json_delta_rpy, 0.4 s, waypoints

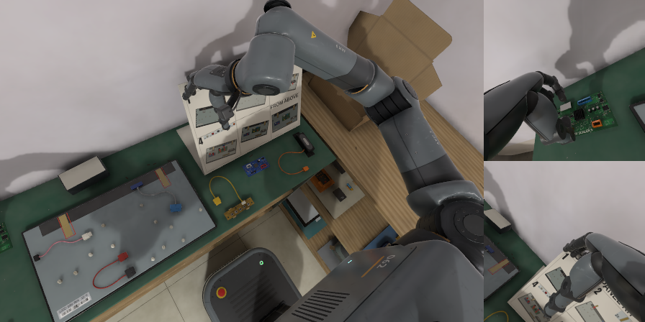R 570 1 274, 0 0 -100, 97 25 0, 96, tips 17 -13 122, 29 106 123, 6 107 125, -18 107 121. L 612 607 51, 3 2 -100, -97 -26 -4, 17, tips 18 -24 107, 26 -69 109, 6 -44 74, -13 -40 67. Base. Camera 280 197 733, 27 -37 -89, -54 -82 18

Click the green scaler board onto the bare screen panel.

{"right": {"position": {"x": 0.1, "y": 0.1, "z": -0.2}}, "left": {"position": {"x": 0.4, "y": -0.5, "z": -4.5}, "rotation": {"roll": 0.1, "pitch": 0.0, "yaw": -0.1}, "thumb": {"thumb_x": -0.1, "thumb_y": 0.0, "thumb_z": 0.6}, "index": {"index_x": 0.0, "index_y": -0.1, "index_z": 0.7}, "middle": {"middle_x": 0.0, "middle_y": -0.3, "middle_z": 0.5}, "ring": {"ring_x": 0.0, "ring_y": -0.3, "ring_z": 0.1}}}
